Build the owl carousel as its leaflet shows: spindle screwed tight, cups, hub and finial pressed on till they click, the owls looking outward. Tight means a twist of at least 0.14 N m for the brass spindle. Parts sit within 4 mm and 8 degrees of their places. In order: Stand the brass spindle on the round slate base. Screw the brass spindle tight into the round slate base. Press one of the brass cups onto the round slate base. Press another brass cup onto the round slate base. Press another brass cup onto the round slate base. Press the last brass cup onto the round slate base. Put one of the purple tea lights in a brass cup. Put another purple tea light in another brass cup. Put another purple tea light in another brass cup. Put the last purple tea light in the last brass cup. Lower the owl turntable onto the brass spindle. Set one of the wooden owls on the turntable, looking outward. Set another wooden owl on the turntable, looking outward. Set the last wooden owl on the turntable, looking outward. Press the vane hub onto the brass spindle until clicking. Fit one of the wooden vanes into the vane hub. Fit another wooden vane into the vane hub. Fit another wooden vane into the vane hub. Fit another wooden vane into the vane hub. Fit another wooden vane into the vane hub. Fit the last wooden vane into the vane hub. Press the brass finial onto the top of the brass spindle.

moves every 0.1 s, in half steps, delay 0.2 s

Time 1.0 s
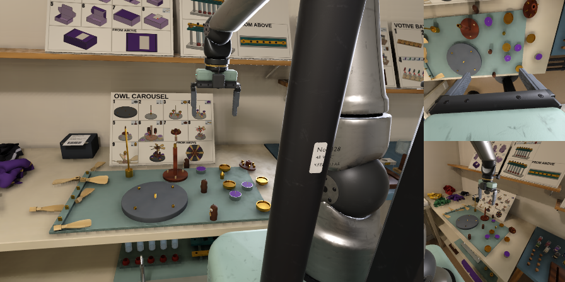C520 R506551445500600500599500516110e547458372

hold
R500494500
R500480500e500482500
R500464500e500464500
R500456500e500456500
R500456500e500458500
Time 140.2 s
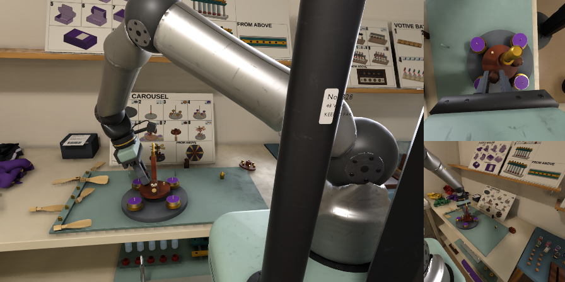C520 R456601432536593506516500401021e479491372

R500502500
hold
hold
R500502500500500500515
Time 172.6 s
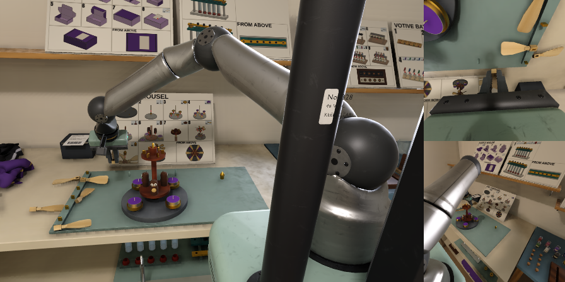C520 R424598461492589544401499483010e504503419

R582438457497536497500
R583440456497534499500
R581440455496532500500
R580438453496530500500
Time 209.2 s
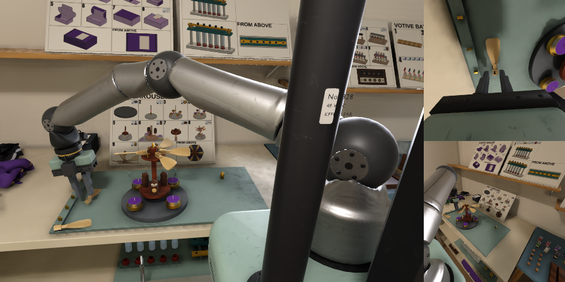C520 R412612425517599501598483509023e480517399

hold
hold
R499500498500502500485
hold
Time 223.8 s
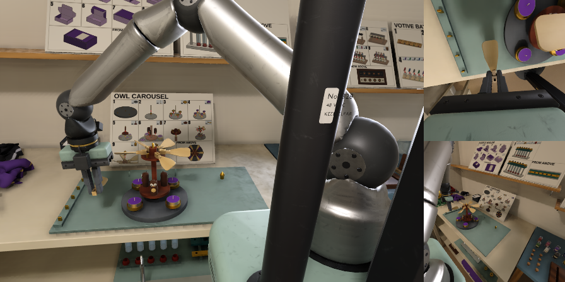C520 R430594406509600501598491517010e495482394

R528474514498414501500
R529474516496414502500
R529472516496414502500
R529474516497414499500
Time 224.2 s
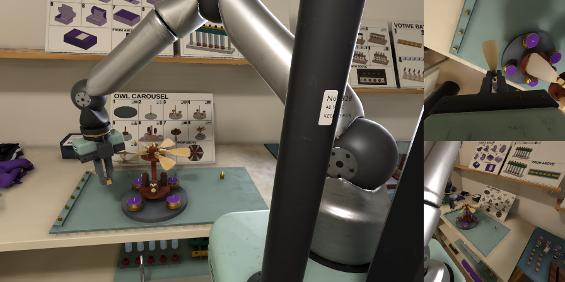C520 R436588410505600505567493574010e505477400

R530474513497416499500
R530474513496416500500e551490533
R531472517496414500500e553494534
R534472518497414499500e554496529
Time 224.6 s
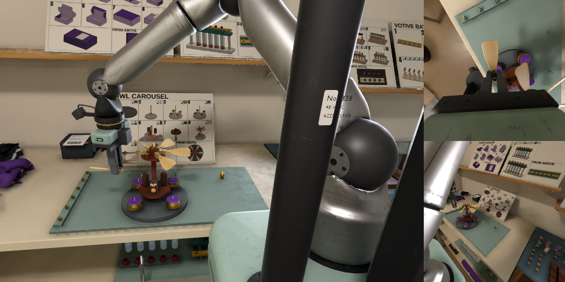C520 R443582413501600505508495600010e515473405

R535470516497414499500e553496527
R536468517497414497500e555498527
R541468520497414497500e556500524
R544470521498418496500e557500521
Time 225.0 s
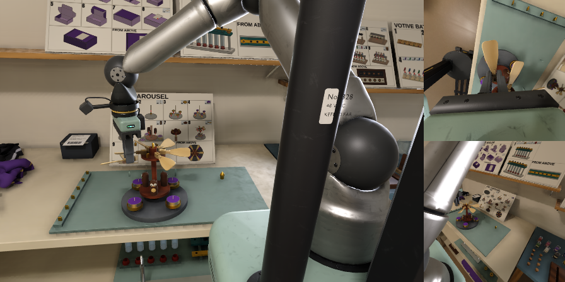C520 R450575417500600502445498583010e528472412

R538486517499438498500
R525506513499462498500
R511510506499482498500
R503504501500494500500
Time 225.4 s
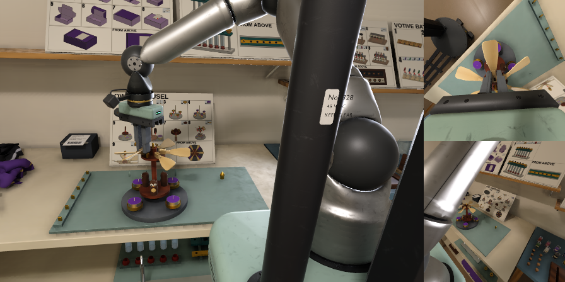C520 R459571421500600501410500544010e539472416

R500500500
hold
hold
R500504500
R500508500
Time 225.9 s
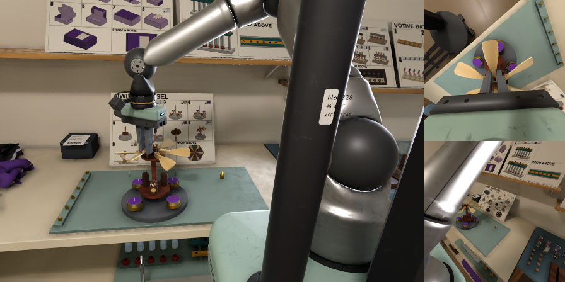C520 R460572421501600501408500539010e540473418

R500508500
R500506500
R500504500
hold
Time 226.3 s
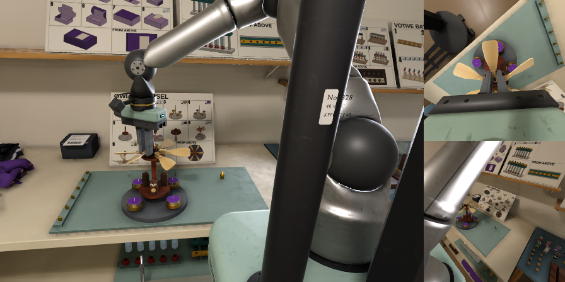C520 R460573421501600501408500539010e540473418

hold
hold
R500506500
R500510500
R500512500
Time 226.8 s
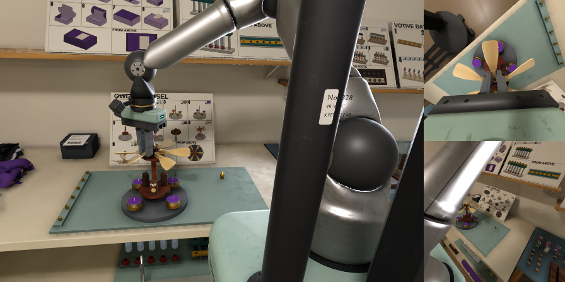C520 R460574421501600501408500539010e540474418

R500510500
hold
hold
R500500500
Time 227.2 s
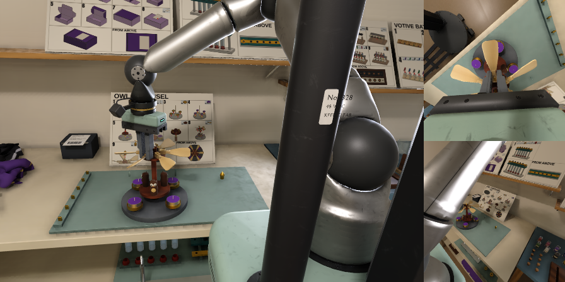C520 R460576421501600501408500539010e539474419

hold
R500500500500500500507
hold
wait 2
R504478500
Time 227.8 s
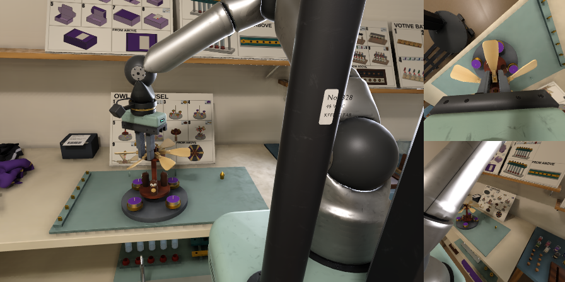C520 R460576421501600501408500539017e539475419

R516458497500504500500
R551464493500520500500
R585480490500536500517
R604488488500546500500e572446450
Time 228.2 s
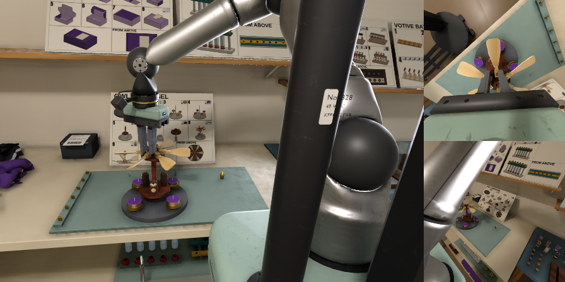C520 R463571421500600501409500542017e541472417

R606494489498554501500
R601506503498560501500
R596518520499564498500
R575534549499568498500
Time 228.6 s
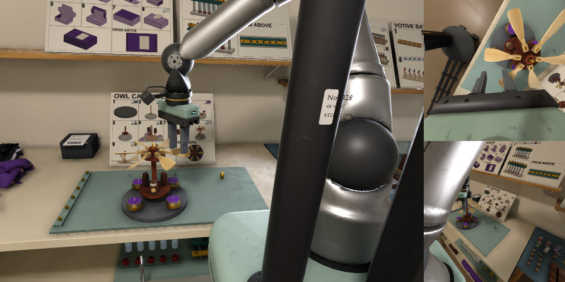C520 R485569419500600501431499572034e556460405

R552546571498570501500
R538552584498570501500
R536554585500570500500
R533554584502568499500
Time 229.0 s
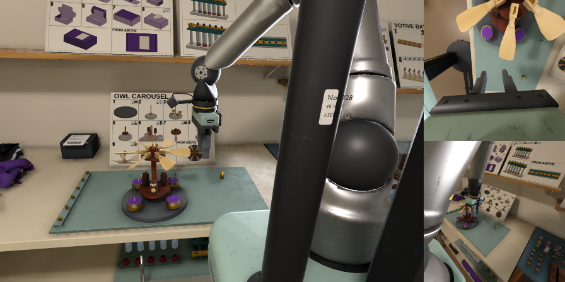C520 R500577431500600500477500597034e562457402

R533554584502566499500e495538550
R534554585500562500500e500544550
R534556585500558500500e496546547
R533556584502554499500e495548545
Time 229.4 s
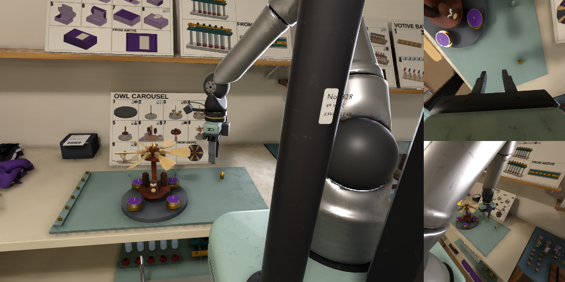C520 R508589449500600499528500596034e560465412

R531556578503546501500
R522552556503530501500
R513544531502514499500
R504524514
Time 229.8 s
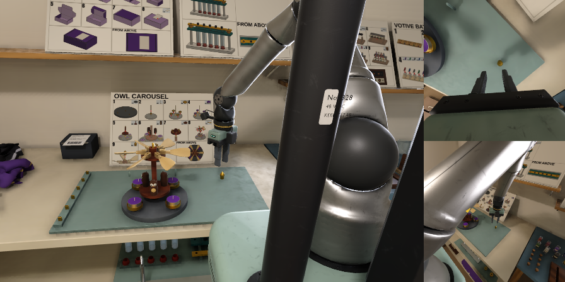C520 R515602467500600499562501578034e560476423

R500508504
R500500500500500500500
hold
R500502500
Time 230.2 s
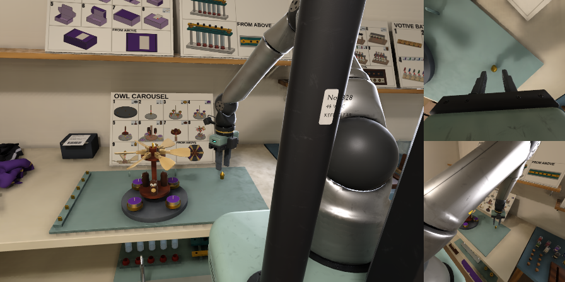C520 R516606470500600500565500576034e559481427

R501520497
R501540497
R499548498
R499542498
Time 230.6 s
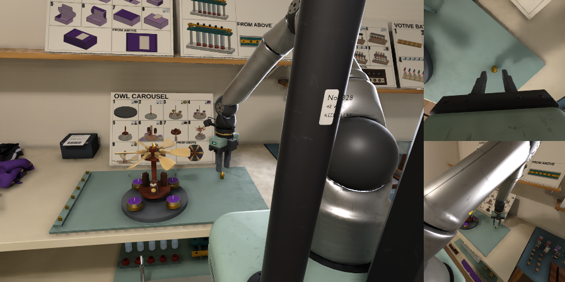C520 R516609469500600500565500576034e559482427

R500526500
hold
hold
hold
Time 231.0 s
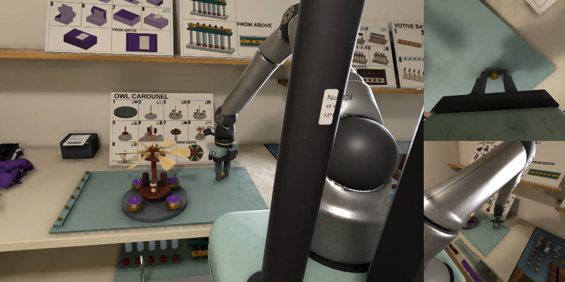C520 R516617469500600500565500576034e556487431

R500500500500500500476
hold
hold
hold
hold
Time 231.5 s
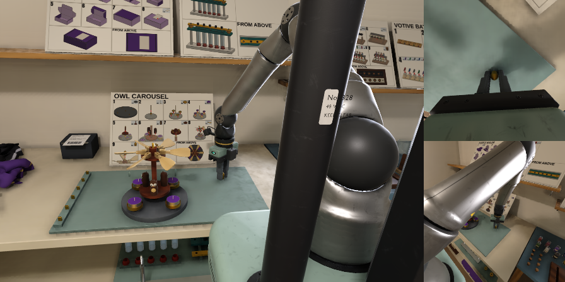C520 R516617469500600500565500576016e556487431

hold
R500476500
R500456500
R500468500
R500492500
R500500500
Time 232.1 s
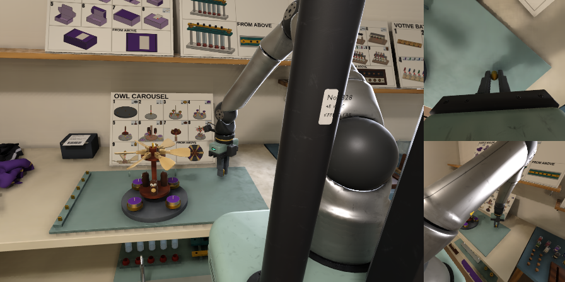C520 R516612469500600500565500576016e557484429

hold
R497496499
R487484490
R474468481
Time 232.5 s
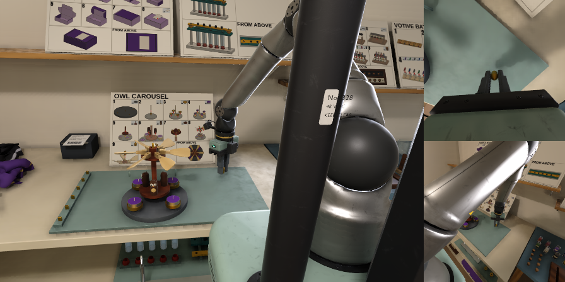C520 R516611469500600500565500576016e558483428

R459448470
R449434463
R445428458e486456462
R443428459e488460462
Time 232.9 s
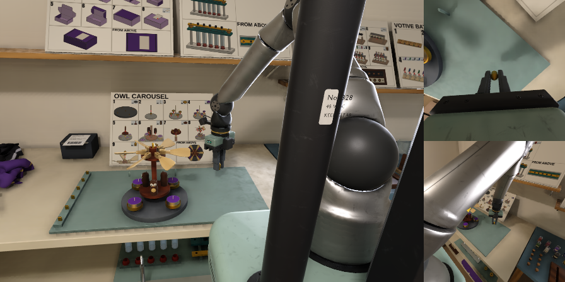C520 R511604465500600500565500576016e555478424

R443428459500498500500e485462461
R443426457
R443428457
R443428457
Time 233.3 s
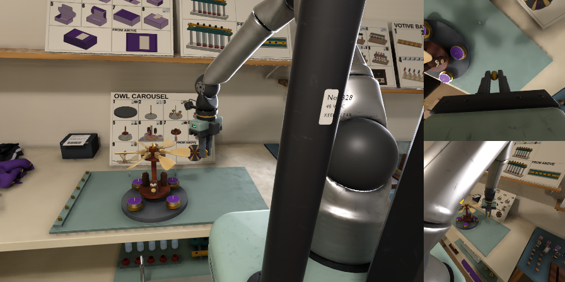C520 R498588456500600500565500576016e552468415

R440430456498498501500
R439434454
R435442449
R432450447
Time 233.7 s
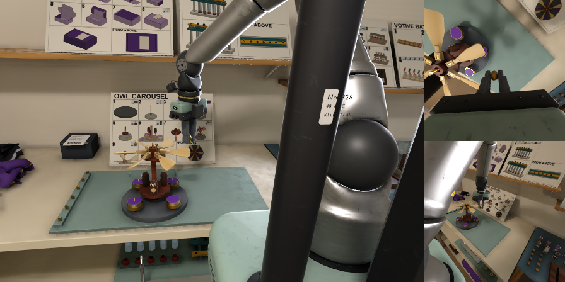C520 R485571446500600500564500577016e548461406

R428472444
R429498445500498500500
R450522460
R474530481
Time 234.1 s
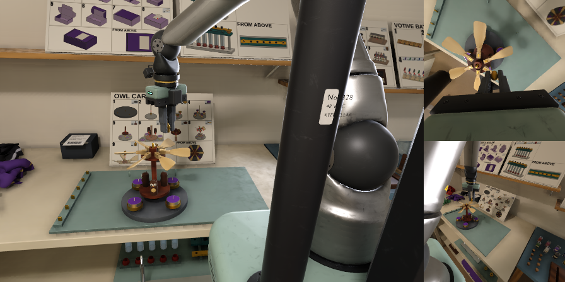C520 R470561435500600500564500577016e541458400

R492522492
hold
R500500500
hold
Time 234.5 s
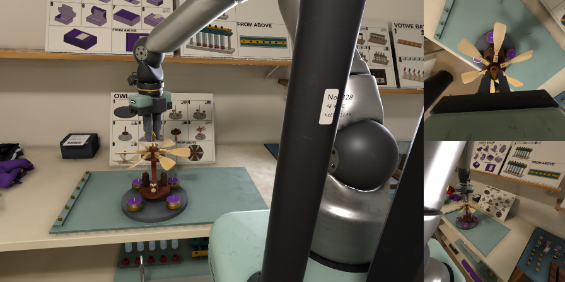C520 R463566429500600500563500578016e535461401

hold
hold
R500504500
R500508500
R500510500
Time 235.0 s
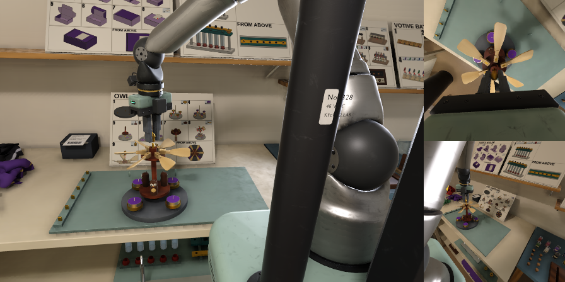C520 R463566429500600500563500578016e535461401

R500508500
hold
R500502500
hold
